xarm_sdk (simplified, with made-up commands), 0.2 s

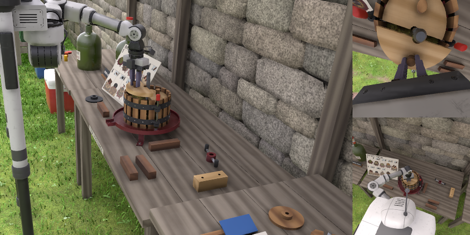R 631 137 239, 0 0 -100, 49 -87 0, 21. Base. Camera 61 -1405 794, 42 82 -40, 90 -42 7
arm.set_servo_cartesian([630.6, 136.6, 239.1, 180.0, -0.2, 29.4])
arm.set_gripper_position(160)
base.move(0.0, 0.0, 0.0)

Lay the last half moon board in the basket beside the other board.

arm.set_servo_cartesian([632.1, 138.6, 238.8, 180.0, -0.1, 29.2])
arm.set_gripper_position(0)
base.move(0.1, 0.2, 0.0)
